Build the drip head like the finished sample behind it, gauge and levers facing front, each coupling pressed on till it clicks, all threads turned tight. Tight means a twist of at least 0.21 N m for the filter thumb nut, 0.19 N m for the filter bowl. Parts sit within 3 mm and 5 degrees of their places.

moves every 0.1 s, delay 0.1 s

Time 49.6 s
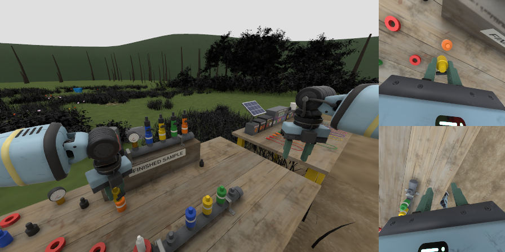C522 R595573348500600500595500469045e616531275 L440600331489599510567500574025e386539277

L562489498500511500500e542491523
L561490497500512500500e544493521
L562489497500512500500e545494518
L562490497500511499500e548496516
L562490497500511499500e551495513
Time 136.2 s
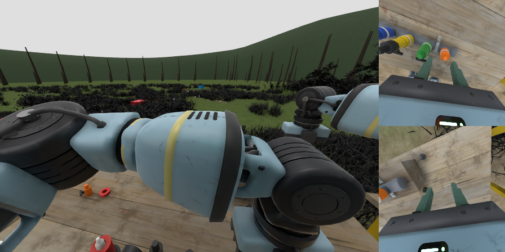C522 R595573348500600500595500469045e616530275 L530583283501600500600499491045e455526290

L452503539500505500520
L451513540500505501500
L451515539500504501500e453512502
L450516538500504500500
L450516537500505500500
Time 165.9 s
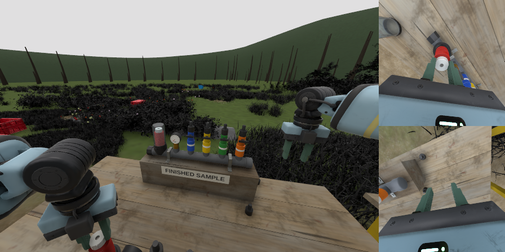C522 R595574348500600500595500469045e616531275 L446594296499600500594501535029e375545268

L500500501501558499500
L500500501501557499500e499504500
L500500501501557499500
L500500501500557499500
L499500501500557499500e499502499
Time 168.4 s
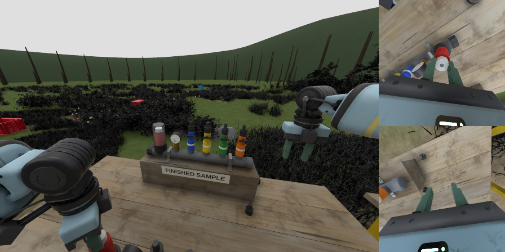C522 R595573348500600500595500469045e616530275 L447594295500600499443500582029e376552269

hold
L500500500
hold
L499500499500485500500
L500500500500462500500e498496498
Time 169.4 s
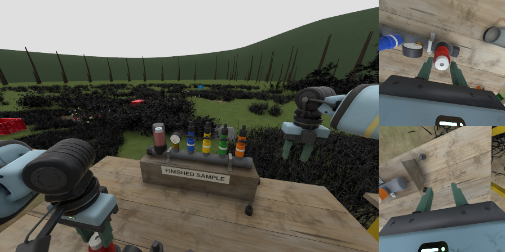C522 R595573348500600500595500469045e616531275 L447595296500600500400500506043e376551269

L500500500500444500500
L500500500500444500500e499496499
L500500500500443500500
L500500500500443500500
L500499500500443500500e499495499
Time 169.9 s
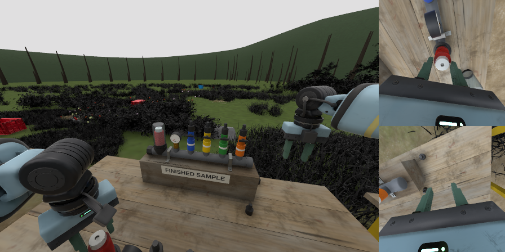C522 R595573348500600500595500469045e616530275 L447594296500600501447501415043e375549268

L500500500499443500500
L500500500499444500500
L500500500500443500500e499496499
L500500500500443500500
L500500500500443500500e500495500
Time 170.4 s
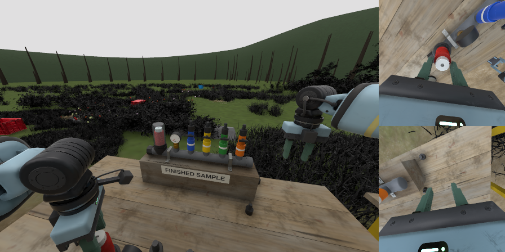C522 R595573348500600500595500469045e616530275 L447594296500600501548501412043e375547268

L500501500499443500500
L500500500500444500500
L500500500500443500500e500494498
L500500500500441500500
L500499500500440499500
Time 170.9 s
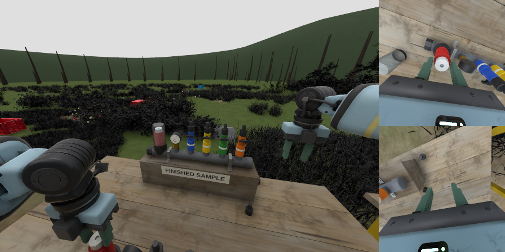C522 R595573348500600500595500469045e616531275 L447594296499600500600501500043e376545268

L500500500500440500500
L500500500500440500500e501493499
L500500500500441500500
L500500500500454500500
L500500500500472500481
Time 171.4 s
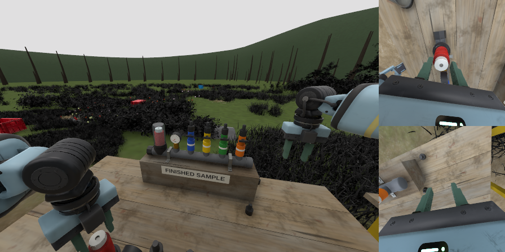C522 R595573348500600500595500469045e616530275 L447594296499600500543500590043e376542267

L500500500500486500500
hold
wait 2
L500500501500500499494
hold
hold
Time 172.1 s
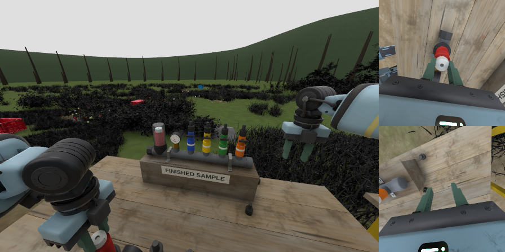C522 R595573348500600500595500469045e616531275 L446594296499600499517501599029e375542267

L500500501500525499500
L500500501500550499500e500502500
L500500501500560499500
L500500501500561499500
L500500501500561499500e499504500
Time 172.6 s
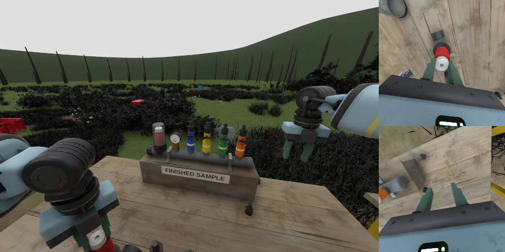C522 R595573348500600500595500469045e616530275 L446594296499600500576501565029e375543267

L500500501500560499500
L500500501500559499500
L500500501500558499500e499504501
L500500501500558499500
L500500501500557499500e498502499
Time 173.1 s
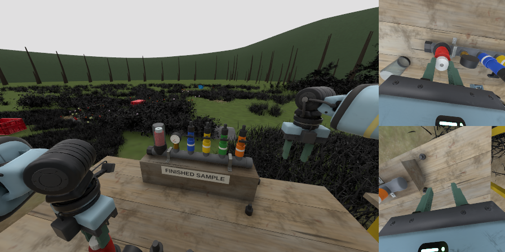C522 R595573348500600500595500469045e616531275 L447595296499600500592501461029e376546268

L500500501500557499500
L499500501500557499500
L499500501500557499500e499503499
L499500501500558499500
L499500501500558499500
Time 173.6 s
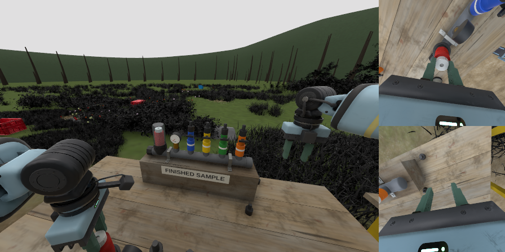C522 R595573348500600500595500469045e616530275 L447594296500600500511501401029e375547268

L499500501500558500500e501504501
L499500501500557500500
L499500502500557500500e500501500
L499500502500557500500
L499500502501557500500
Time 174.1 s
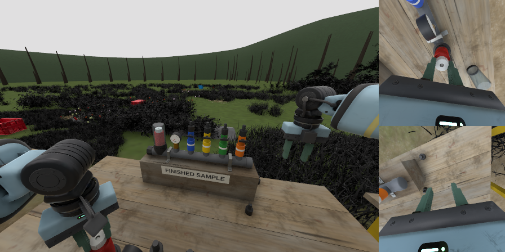C522 R595573348500600500595500469045e616531276 L447595296500600500418500443029e375550269

L500500502501558500500
L500500502500558500500e500503501
L500500502500557499500
L500500502501557499500e501502500
L500500502501554499500
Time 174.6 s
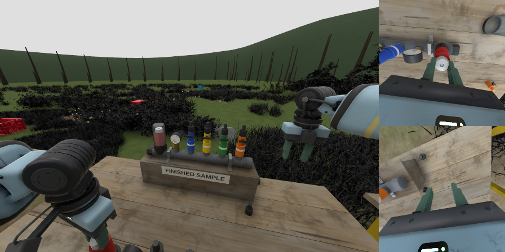C522 R595573348500600500595500469045e616531276 L447595296500600500410500544029e376552269

L500500502500539499500
L500500502500522499500
L500500502500510499500
hold
hold
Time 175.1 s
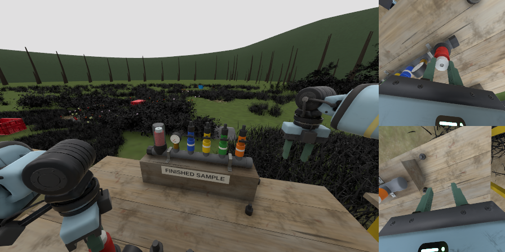C522 R595573348500600500595500469045e616531276 L446595296500600500443500582029e376553269

L500500502500500499514
hold
hold
hold
L501500499500495500500
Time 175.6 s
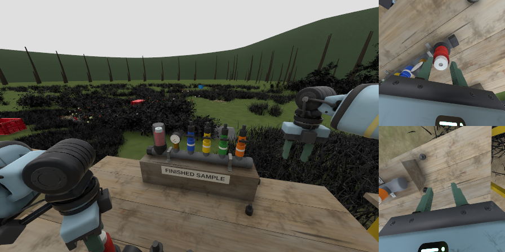C522 R595573348500600500595500469045e616531275 L446595296500600500443501582043e376553269

L501500499500474500500e501495500
L500500500500453500500
L499500500500445500500
L500500500500443500500
L500500500500443500500e500494499
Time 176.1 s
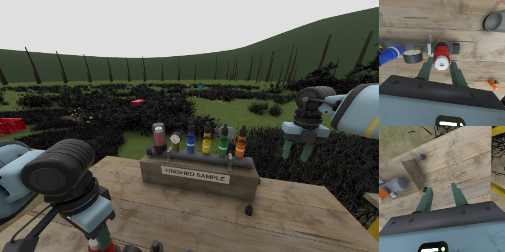C522 R595573348500600500595500469045e616531275 L447595296501600500404500528043e375552269

L500500500499443500500
L500500500499443500500
L500500500500443500500
L500500500500443500500e500494499
L500500500500443500500
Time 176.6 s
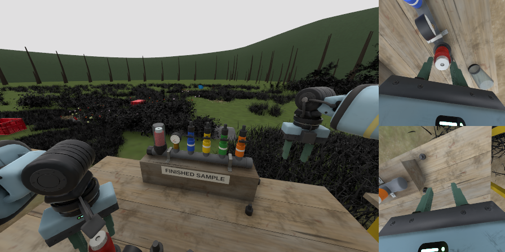C522 R595574348500600500595500469045e616531275 L447595296500600501429501429043e375551268

L500500500500443500500
L500500500500443500500
L500500500499443500500e500496500
L500500500499443500500
L500500500500443500500
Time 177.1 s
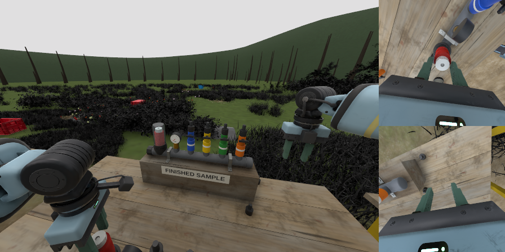C522 R595573348500600500595500469045e616530275 L447595296500600500529500404043e375548268

L500500500500444500500e499494499
L500500500500444500500
L500500500500443500500
L500500500500442500500
L500500500500441500500e499494498
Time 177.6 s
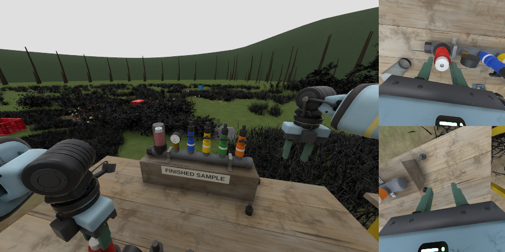C522 R595573348500600500595500469045e616531275 L447595296499600501598501478043e375546268

L500500500500441499500
L500500500500441499500
L500500500499440500500e500494499
L500500500499440500500
L500500500500446500500
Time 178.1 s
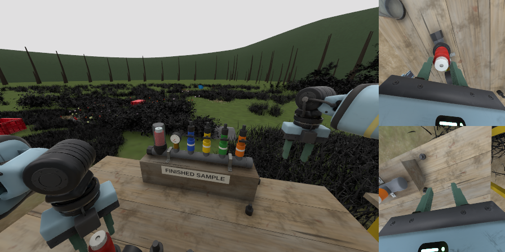C522 R595573348500600500595500469045e616531275 L447595296500600500562500578043e375543267

L500500500500463500500
L500500500500479500481
hold
L500500500500498500500
hold
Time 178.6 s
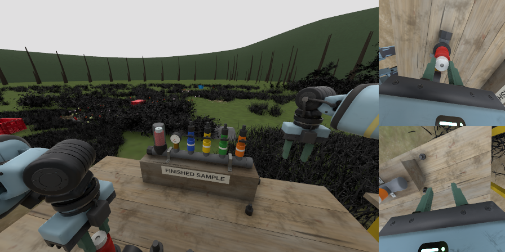C522 R595573348500600500595500469045e616531275 L447595296500600499518501598029e375543267

hold
L500500501501500500493
L500500501501500500504
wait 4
L500500501501525500500
L500500501501550500500e499503500
L500500501501559500500
L500500501501560499500e499502499
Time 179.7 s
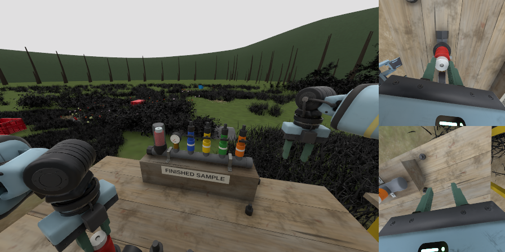C522 R595573348500600500595500469045e616531275 L447595296499600499551501586029e375543267

L500500501501560499500
L500500501501560499500
L500500501501559499500e500505500
L500500501500558499500
L500500501500557499500e499502500
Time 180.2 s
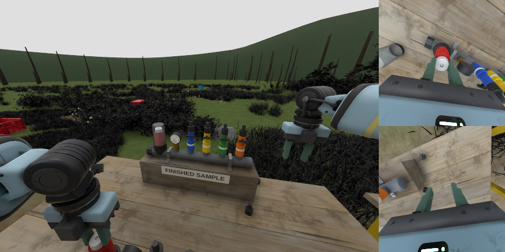C522 R595573348500600500595500469045e616531275 L447595296499600500600501491029e376545268

L500500501500557499500
L500500501500557499500
L500500501500557499500e499502499
L499500501500557499500
L499500501500557499500
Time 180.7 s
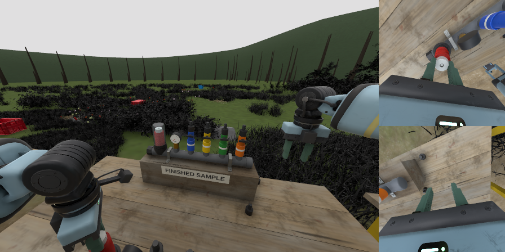C522 R595573348500600500595500469045e616531275 L447595296499600501541501409029e376547268

L499500501500556500500
L499500501500557500500e500502500
L500500501500557500500
L500500502500557500500
L500500502500557500500e499502500
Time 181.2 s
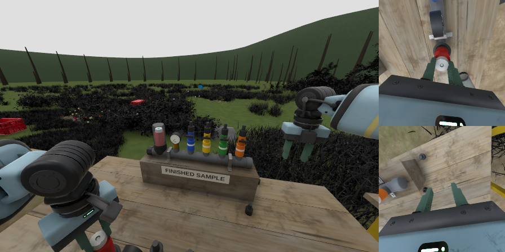C522 R595573348500600500595500469045e616531275 L447595296500600501439501420029e375549268

L499500502500557500500
L500500502500550500500
L500500502500534500500
L500499502500520500500
hold
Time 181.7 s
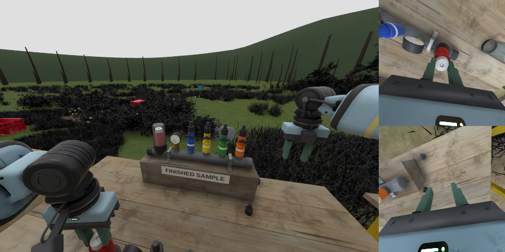C522 R595573348500600500595500469045e616531276 L447595296500600499400500499029e376551269

L500499502501504500500
hold
hold
L500499502501501500514
hold
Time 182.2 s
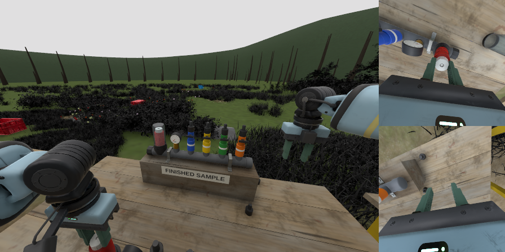C522 R595573348500600500595500469045e616531276 L447595296500600499400500506029e376552269

hold
hold
L499497499500500500500
L498487499500497500500
L494480498500489500500
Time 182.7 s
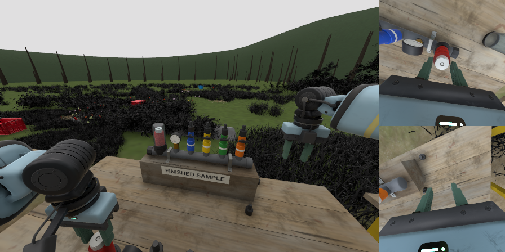C522 R595573348500600500595500469045e616531275 L447595296500600500400500507043e376551269

L488482496500476500500e491489489
L482488494500466500500e487491483
L480494493500462500500e486496481
L480499494500461500500e486499479
L480503494499461500500
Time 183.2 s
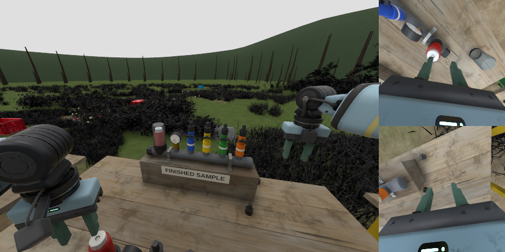C522 R595573348500600500595500469045e616530275 L439587294500600501408501461043e371547262

L480503494499461500500
L480503493500461500500
L479503493500461500537
L479503494500461500500
L480503494500460500500
